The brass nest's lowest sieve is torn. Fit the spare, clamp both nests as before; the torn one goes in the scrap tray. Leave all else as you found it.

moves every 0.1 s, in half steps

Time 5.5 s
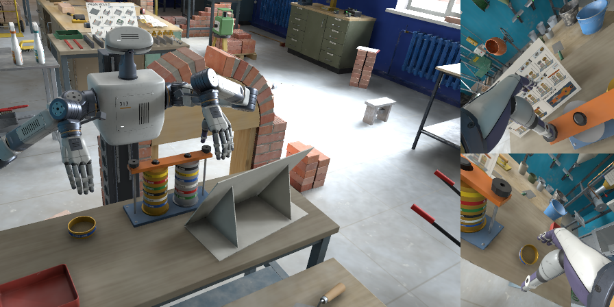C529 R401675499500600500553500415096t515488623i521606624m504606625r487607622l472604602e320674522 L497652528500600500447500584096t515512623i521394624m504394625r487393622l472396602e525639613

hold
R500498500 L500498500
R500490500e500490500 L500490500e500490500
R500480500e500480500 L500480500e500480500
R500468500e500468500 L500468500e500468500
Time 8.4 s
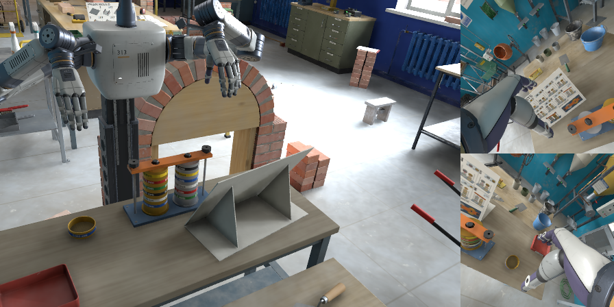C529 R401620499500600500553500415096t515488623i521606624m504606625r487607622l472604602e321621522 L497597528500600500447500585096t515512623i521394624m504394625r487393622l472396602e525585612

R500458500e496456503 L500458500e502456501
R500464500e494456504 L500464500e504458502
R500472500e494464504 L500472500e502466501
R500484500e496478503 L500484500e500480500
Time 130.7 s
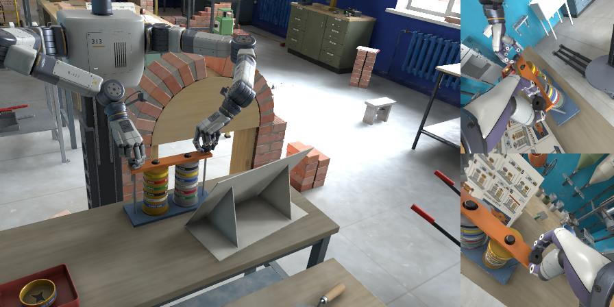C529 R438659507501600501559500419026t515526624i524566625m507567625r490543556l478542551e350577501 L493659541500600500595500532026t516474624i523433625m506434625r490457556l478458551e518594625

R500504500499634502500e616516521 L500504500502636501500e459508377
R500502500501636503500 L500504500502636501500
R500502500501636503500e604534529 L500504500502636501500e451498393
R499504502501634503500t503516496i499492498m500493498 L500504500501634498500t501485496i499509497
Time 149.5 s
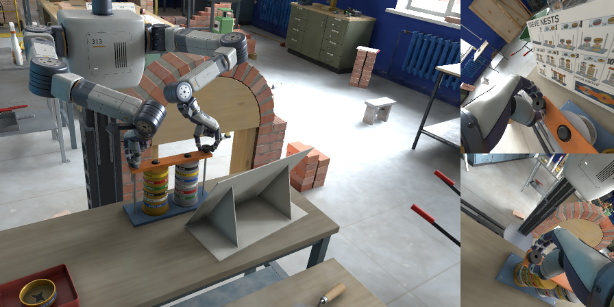C529 R438659507500600500449500586027t515526624i524568625m506567625r490540563l479539557e378597508 L493659541500600500402500478026t516474624i524434625m506433625r490460563l479461557e509587603

R498502499500608500500r500500497 L500500500500606500500l501500498e535480576
R498500499500630500500t502513497i499494499l500500498 L500500500500630500500i499508498r500500497l500500498
R500500500501634498500t502515496i499493498m500493497r500500497l500500498e369494463 L500500500499634502500e541486619
R500500500501636498500t503517496i499492498m500492497l500500498 L500500500499634502500r500499497l500500498
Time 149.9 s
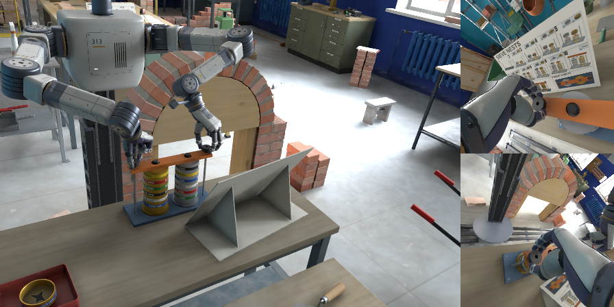C529 R438659507499600499511501599027t514526624i524567625m506567625r491540560l479540554e360597501 L493659541500600501409500541025t516474624i524434625m506433625r490460560l479460554e516584619

R500500500501630498500r499501497l500501498e378472482 L500500500497630501500e523492610
R500500500501614498500l500501498 L500500500497616501500l500499498
R500500500501600498500 L500500500497600501500e504478557
R500500500499588497500r500501499l500501499 L500500500499588502500t500483496r500499499
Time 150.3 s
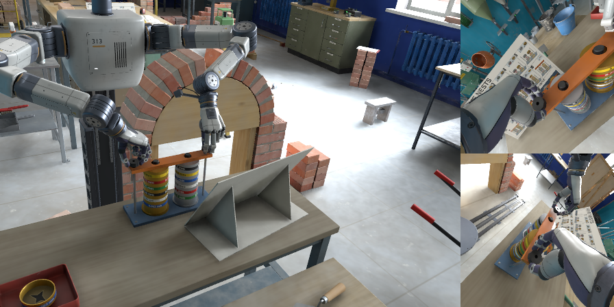C529 R438659507499600500583501555026t514526624i524567625m507567625r490541557l478541552e341591499 L493659541500600501473499596025t516474624i524434625m506433625r490459557l478460552e519582636

R500500500499572497500e473436505 L500500500499572502500
R500500500501560498500e500424509 L502500501499560502500i498509498r499499499l500499499
R502500501500554500500t503517496r500502499 L503500499500552500500
R500500500500552500500 L503500499498552499500e504524502
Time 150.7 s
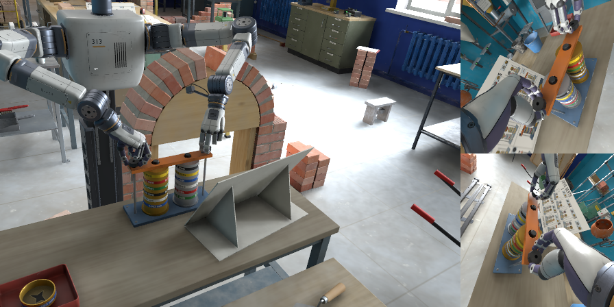C529 R437659507500600500599500515026t515526624i524567625m507567625r490542556l478542551e339578500 L493659541500600501516499599026t516474624i524434625m506433625r490458556l478459551e519579638

R500500500500552500500e524434516 L503500499498552499500r500498499
R499502502502554501500e510476507 L502500501500554500500
R502502501502556501500e495518496 L501500498500556500500
R500500500500558500500 L501500498500558500500
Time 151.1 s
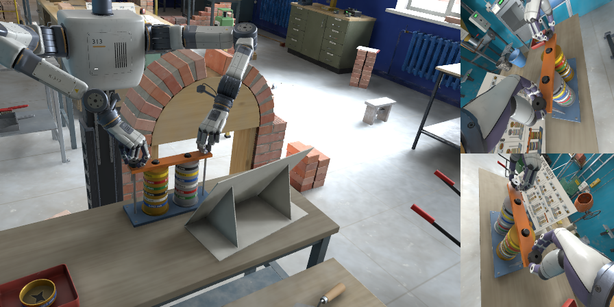C529 R437659507500600500599500486026t514526624i524567625m507567625r490543556l478542551e341571502 L493659542500600500544500590025t516474624i524434626m506433625r490457556l478458551e520585637

R500500500500560500500 L501500498500558500500
R502500501500570500500 L501500498500570500500
R503502499500592500500 L503500499500592500500
R503502499500612500500t504516496e574518502 L501500498500614500500e484526413
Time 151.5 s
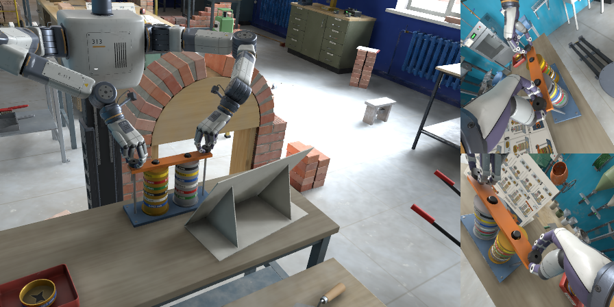C529 R437659507500600501585500447026t514527624i524568625m507567625r490543556l478542551e344577501 L493659541500600500577500564026t516474624i524434626m506433625r490457555l478458551e519591631

R503500499500628500500 L501500498500628500500
R503500499499634502500e616516517 L501500498500634500500e466510380
R503502499499636502500e617522524 L501500498500634500500
R501502498499636502500 L501500498501636498500
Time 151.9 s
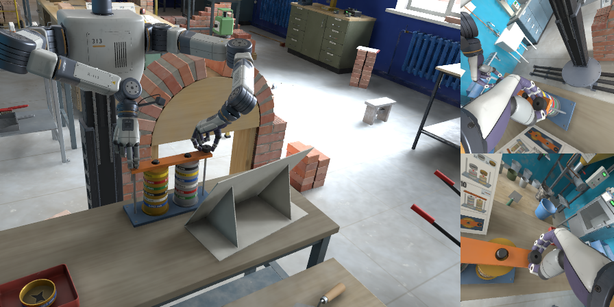C529 R437659507501600500509500400026t515526624i524567625m507567625r490543556l478542551e363580503 L493659542499600499597500478026t516474624i524434626m506433625r490457555l478458551e513594611

R501500498501636503500e598536531 L501500498501636498500e447494397
R501500498501622503500t503511498i499495499m499496499 L499500497504620497500t499489497i499506498m500505498
R500500500501578503500t501503500i500499500m500499500 L499500497504578497500t500497500i500501500m500501500
Rt500499500i500502500m500501500 Lt500501500i500498500m500498500
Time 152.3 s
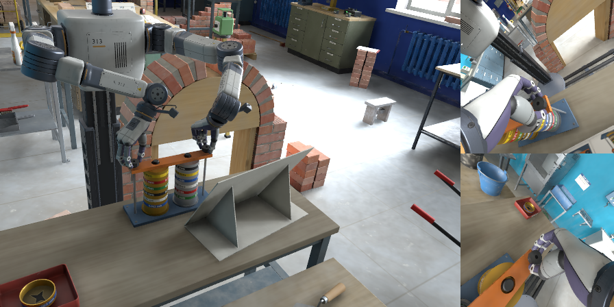C529 R438659507501600500442500419027t514525625i524567625m506567625r490543556l478542551e377586508 L493659542499600499560500420026t517475624i524434626m506433625r490457555l478458551e506594596

R500500500502504501500t501497500i500504500m501503500 L501500498501504498500t499503500i500497500m500496500
R500502500502498501500t501494500i500507500m500506500r500499501l500500501 Lt499506500i500493500m500493500r500501501l500500501
R500502500502496501500t502494500i500505500m500506500r500498504l501498503 L500500500501496498500t498507500i500492500r500502504l500501504
R499502502501482503500t501497500r500499503l501498505 L502500501501482498500t499503500i500495500m500497500l501503504
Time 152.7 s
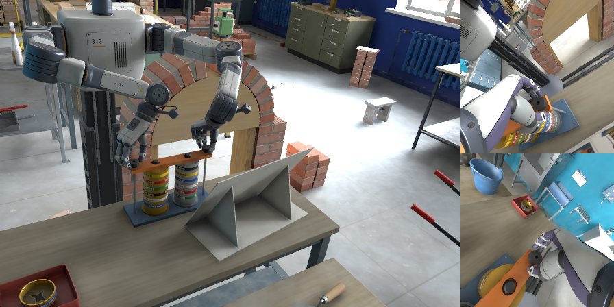C529 R438659507501600500437500422037t514521625i524573625m506572625r490543556l478542552e377586508 L493659541499600500555500416037t517479625i524428626m506427625r490457556l478458551e505594596

R500500500499440502500r500498506l500499503e472480489 L502500501501440498500i500499500r500502506l501501504e523502531
R500498500500398500500r500500504l500500502 L502500501500398500500t499499500r500500504
R497498501500374500500r500500504l500500502e413460472 L501500503500374500500r500500504l500500502e548502587
R496500503500368500500r500500502 L499500502500368500500r500500502l500500502
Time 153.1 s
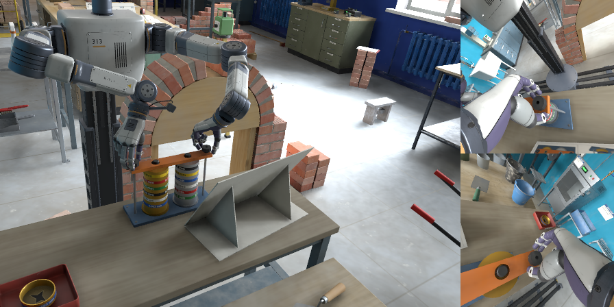C529 R438659507500600500477500403041t515519625i524574625m506575625r490541563l478540556e368582505 L493659541500600500585500448041t515481625i524425626m506426625r490459562l478460556e511595605

R497500501500368500500r500500502l500500502e392476476 L499498502500366500500r500500502e547492615
R500498500501368498500r500500502l500500502e388484480 L500498500499366502500r500500502l500500502
R500498500501370498500r500500502 L500498500497368501500
R497500501501378498500r500499501e411484496 L500498500497376501500r500501501e522472603
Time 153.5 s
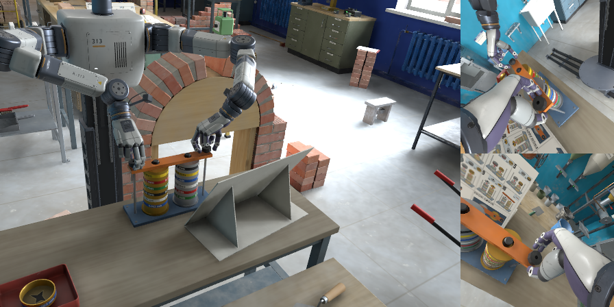C529 R438659507499600500567501426041t515519625i524574625m506575625r490541566l478540559e348578501 L493659541501600501591499541040t515481625i524425626m506426625r490459565l478460559e518592626

R498500499501400498500 L497498501497400501500l501500501
R501498498501426498500l501499501e477468507 L497498501497426501500
R501498498501440498500 L498500499497440501500e501466531
R502500496501446498500 L501500498500444500500
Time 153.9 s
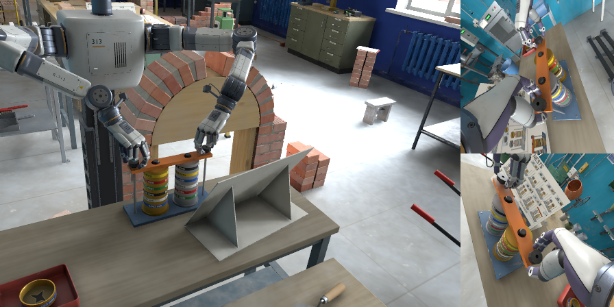C529 R437659507499600500596501473041t515519625i524574625m506575625r490540566l479539560e341573502 L493659541500600500556500583040t515481625i524425626m506426625r490460566l479460559e520587637

R502500496501446498500 L502500501500444500500e495452506
R501500498500446500500e488530492 L499500502500446500500e496464505
R501500498500446500500 L497500501500446500500e497480505
R498500499500444500500 L498500499500446500500
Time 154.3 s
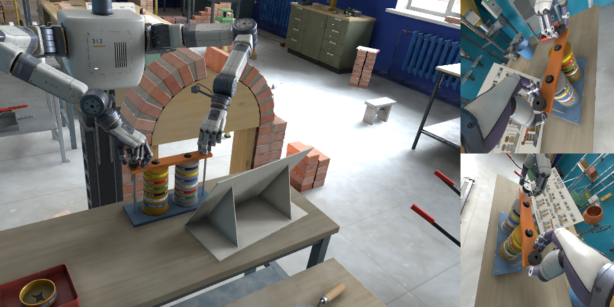C529 R438659507499600500600501507041t515519625i524574625m506575625r490540566l479539560e340576501 L493659542500600501523500597040t515481625i524425626m506426625r490460566l479460559e519580638

R500500500501444498500 L499500497500446500500
R500500500500438500500 L500500500500440500500
R499500502500428500500 L500500500500428500500
R500500500500418500500e537552497 L503500499500416500500
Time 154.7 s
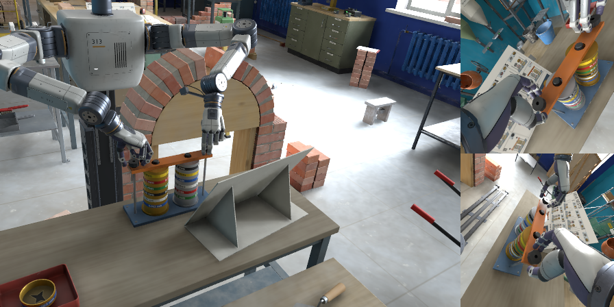C529 R437659507500600500589500545041t515519625i524574625m506575625r490540566l479539560e339589499 L492659542500600501485499599040t515481625i524425626m506426625r490460566l479460559e519581637

R500502500500404500500 L501500498500402500500
R503502499500388500500e591534508 L501500498500386500500e486504416
R503502499500374500500 L501500498501374498500
R503500499500366500500e629514526 L502500496501368498500e467500378
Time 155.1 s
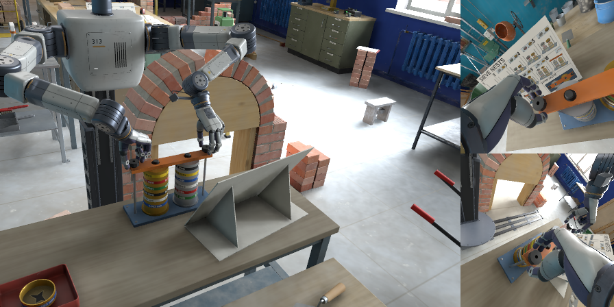C529 R437659507500600500550500587041t515519625i524574625m506575625r490540566l479539560e354596500 L493659542499600500432499573040t515481625i524425626m506426625r490460566l479460559e517582624

R500500500500364500500 L501502498501366498500
R500500500497364501500e625496544 L500500500501366498500e456516391
R500500500497388501500t500506500i500495500m500495500 L496500503503386499500t500494500i500507500m500505500
R500498500496432503500 L496500503503432499500
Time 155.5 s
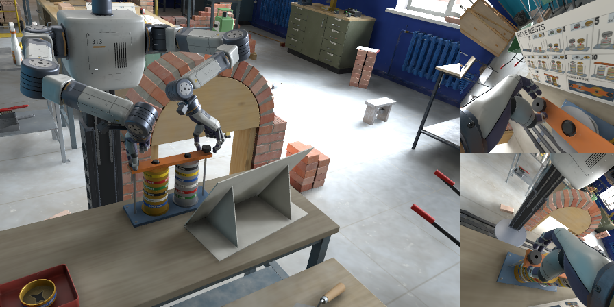C529 R438659507501600501465499594040t515519625i524574625m506574625r490540566l479539560e375597507 L493659541500600499400500496040t515481625i524425626m506426625r490460566l479460559e510585605

Rt500506500i500495500m500495500 L497500501502472501500t500494500i500507500m500505500
R498500499497494501500t500501500i500495500m500495500 Lt500499500i500507500m500505500
R500500500499498502500i500495500m500495500 L500500500502498501500i500507500m500505500
Ri500498500m500495500 Lt500496499i499503499m500501499
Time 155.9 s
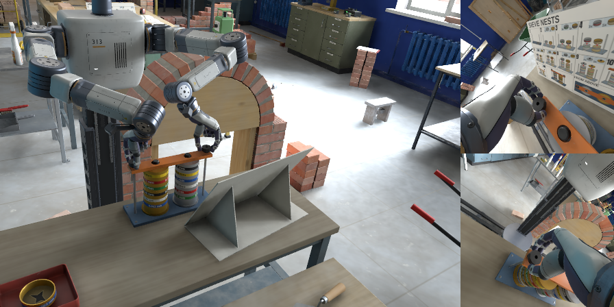C529 R437659507500600501447500585030t515523625i524567626m506567626r490540566l479539560e378597508 L493659541500600500403500476028t515477625i524434626m506432626r490460566l479460559e509586602

Rt501508498i499498499m500499499l500500499 Lt501488497i499505498m500503498r500500498l500500499
Rt501515497i499495499m500496498r500500497l500500498 Lt502481495i498507497m500506497r500500497l500500497
Rt501518496i499493498m500494497l501500497 Lt502481495i499509497m500507497r500500497
R500500500498506499500t501515496r500500497 L499500502500506500500t502480494i498510497m500509497r500500497l501500497
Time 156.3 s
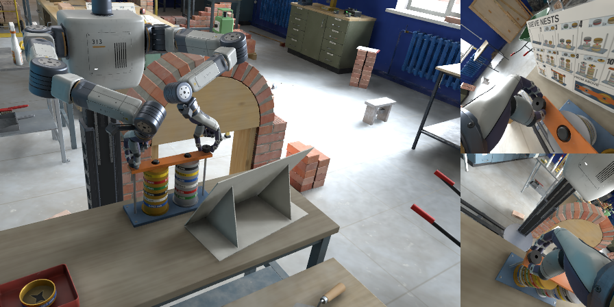C529 R438659507500600501447499585027t515526625i524567626m507567625r490540564l479539558e379597508 L493659541500600500403500476026t515474624i524434626m506432625r490460563l479460557e509587602

R500500500498544499500t502517495i499491497m499492497r500500497l501501497e470498484 L499500502500544500500t503475492i498513496m500511496r500500497
R498500499500590500500t502518495r500500497 L500500500500590500500r500500497l501499498e530478563
R498500499500624500500t502519495i498490498m499491497r500500497l500500498 L500500500500624500500t502475492r500500497l500500498
R500500500501634498500t503521494i498489497m500490496r500500497l500500498e373500460 L500500500500634500500l500500498e541482610
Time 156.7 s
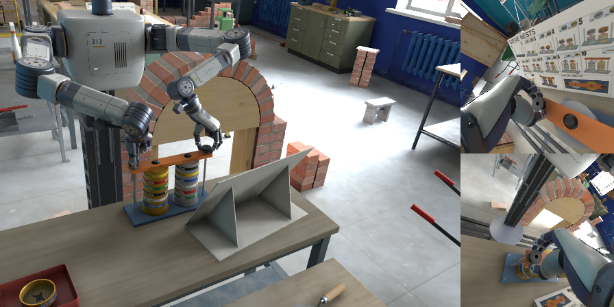C529 R438659507499600499491501600026t514526624i524567625m506567625r491540560l479540555e368597504 L493659541500600501402500522025t516474624i524435625m506433625r490460560l479460554e513584611

R500500500501636498500t504524493i498487497m500489496l500500498 L501500503499636502500r500499497l500500498
R500500500501634498500t504525492i499487496m500489496r499501498l500501498e371478474 L502500501499634502500e530492620
R500500500501622498500t503525492 L502500501497620501500
R500500500501608498500i498487496r500501498l500501499e418456495 L502500501497606501500r500499499l500499499e506478567
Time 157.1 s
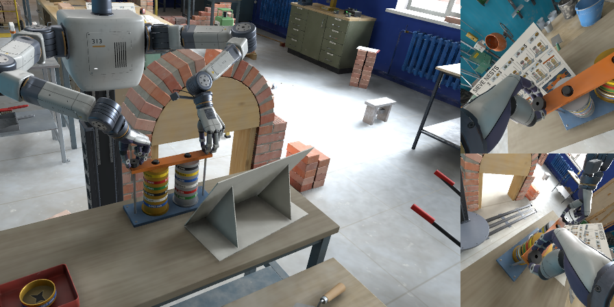C529 R438659507499600499569501572026t514526624i524567625m506567625r490540558l479540552e346594499 L492659541500600501452499588025t516474624i524435625m506433625r490459557l479460552e519582632

R500500500501594498500 L502500501497594501500
R500500500501578498500 L502500501499580502500
R500500500501564498500t504523493i498489497m499490496r499502499l500501499e492430507 L502500501499564502500t501475492r499499499l500499499
R502500501500554500500t503517495i499491497m499492497 L503500499499552502500
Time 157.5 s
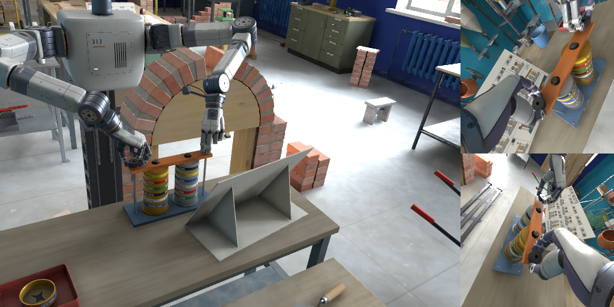C529 R437659507500600500595500532026t514526624i524567625m506567625r490541557l479541552e338584500 L492659542500600501500499600025t516473624i524434625m506433625r490459557l478459551e519578637

R502500501500552500500 L503500499500550500500e505518509
R500500500500550500500 L503500499498550499500
R500500500500552500500t503518495e520448514 L503500499500552500500
R499500502500554500500e504494502 L503500499499554502500
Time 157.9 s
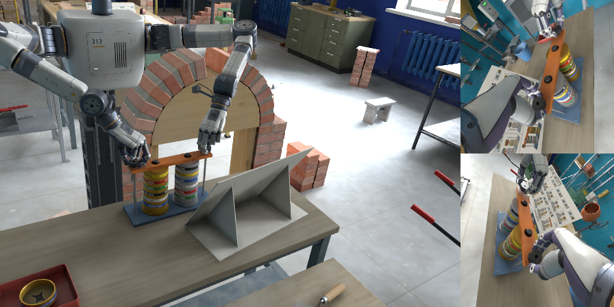C529 R437659507500600500600500495026t515526624i524567625m506567625r490543556l478542551e342570502 L493659542500600500536499593025t516473624i524434625m506433625r490458556l478458551e519582638

R500500500500556500500e493530492 L501500498499556502500
R500500500500556500500t503520494i498490497m500491497 L501500498499556502500
R500500500500556500500t504524493i498488497m500489496 L501498498500556500500
R502500501500574500500t504525492i498487497 L501500498500572500500
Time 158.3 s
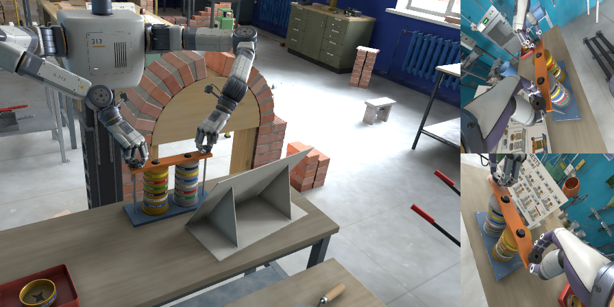C529 R437659507500600500593500464026t514526624i524567625m506567625r490543556l478542551e342575501 L493659542500600500563500578025t516474624i524434625m506433625r490458556l478458551e520589635

R503500499500598500500e552520498 L501500498500596500500t500475492r500499500e490526431
R503500499500618500500i498486496 L501500498500618500500
R503500499500630500500e609514514 L501500498500630500500e471516384
R501500498500636500500 L501500498500634500500
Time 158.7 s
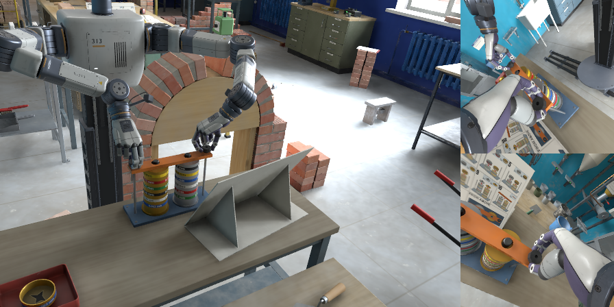C529 R437659507501600501545500411026t514526624i523567625m506566625r490543556l478542551e354578501 L493659542500600500599500515025t516473624i524434625m506433625r490457556l478458551e517593620

R501500498499638502500e616522526 L499500497500638500500e453504379
R501500498501636503500 L499500497503636499500
R501500498501638503500e597534533 L499500497503638499500e443492400
R500500500501610503500t502513497i499494498m500495498 L499500497503610499500t500487497i499507498m500505498
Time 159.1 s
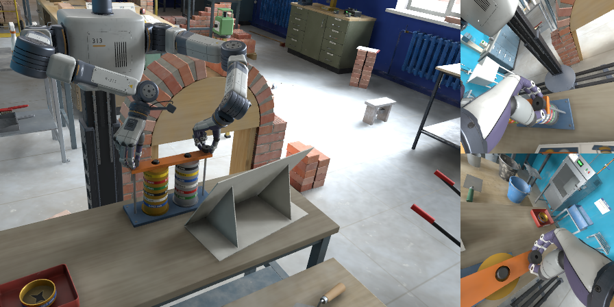C529 R438659507501600500470500405026t514526624i523566625m506566625r490543556l478542551e373584506 L493659542499600499582500442025t516474624i524434625m506433625r490457556l478458551e508594600

R500500500501562503500t501500500i500501500m500499500 L499500497503562499500t500499500i500500501m500500501
Rt501498500i500502500m500502500 Lt500502500i500498500m500498500
R500500500502502501500t501496500i500504500m500504500 L498500499502500496500t499504500i500496500m500496500
Rt502494500i500507500m500507500r500499502l500499501 Lt499507499i500492499m500493499r500501502l500501501
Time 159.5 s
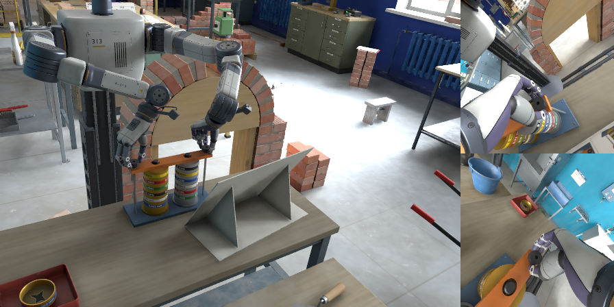C529 R438659507500600500437500422031t514523624i523569625m506569625r490543556l478542551e378586508 L493659541499600500554500416030t516476625i524432626m506430625r490457556l478458551e505593596

R500500500500496500500r501497503l501497503 L500500500501496498500m500494500r500503503l501503503
R499500502500470500500t501498500i500503500r500498506l500499504 L501500498500472500500t499503500i500496500m500498500r500502506l500501504
R500500500500426500500r500499504l500499503 L500500500500426500500r500501504l500501503e526506539
R500500500500388500500r500500503l500500502e431462477 L502500501500388500500l501501505
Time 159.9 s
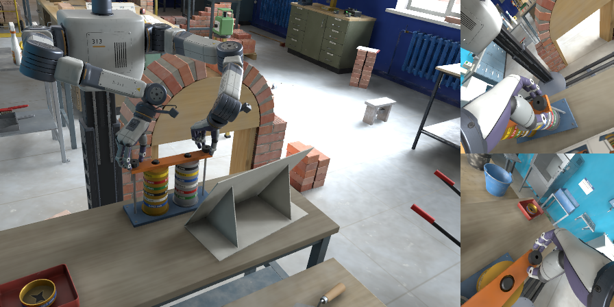C529 R438660507500600500454500411041t515519624i523574625m506574625r490540561l478540555e375584507 L493660541500600500570500428041t515482624i524425626m506426625r490460561l478460555e507594598

R497498501500370500500r500500502l500500503 L501498503500370500500t500499500r500500502
R498498504500366500500r500500502e396468473 L501498503500366500500r500500502l501500504e552496611
R497500501500366500500r500500502l501500502 L499500502500366500500r500500502l500500502
R497500501500368500500r500500502l501500502e389484483 L500500500497368501500r500500502e539482618
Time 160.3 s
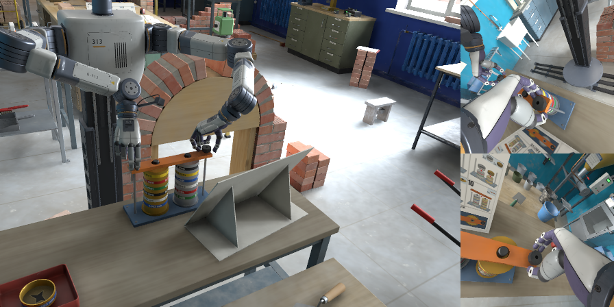C529 R438659507499600500536501407041t515519624i523574625m506574625r490540564l478540558e357579502 L493660541501600501600499505040t515481624i524425626m506426625r490460564l479461559e516594617

R498500499501370498500r500500502 L500500500497368501500r500500502
R500498500501384498500l500500501e422482496 L499498502497382501500r500500502
R501498498501410498500e453476502 L497498501497408501500
R501498498501432498500e485462508 L498498499497432501500
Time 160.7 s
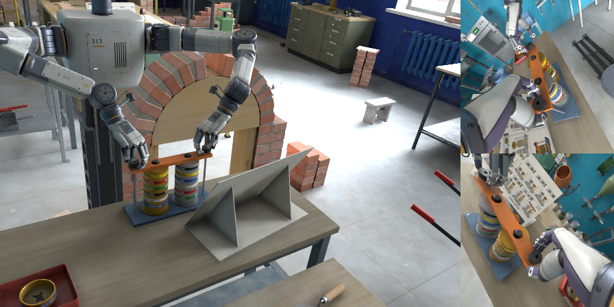C529 R437659507499600500590501457041t515519624i523574625m506574625r490540566l478540559e342575501 L493659541500600501569499573040t515481624i524425626m506426625r490460566l479461560e520589634

R501502498501444498500 L500500500497444501500
R501500498501446498500 L502500501500446500500e498466514
R501500498501448498500e497498501 L500500500500446500500
R501498498500448500500e483540490 L498498499500446500500
